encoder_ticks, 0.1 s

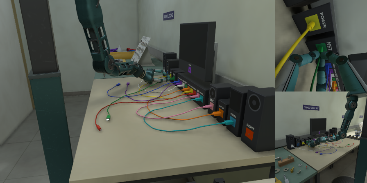R joints -37 8 76 -40 -39 108, 568 156 896, 90 -42 -14, -20 -68 71, 2, tips 0 -13 153, 6 4 153, -7 4 154. Torso joints 740. Base. Camera -78 -922 1210, 36 88 -30, 92 -38 -3
1622,2136,2910,1591,1606,3276,2,0,-13,153,6,4,153,-7,4,154,740,0,0,2048

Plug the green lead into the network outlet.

1615,2130,2918,1582,1600,3286,5,0,-11,151,10,6,152,-10,6,152,740,0,0,2048
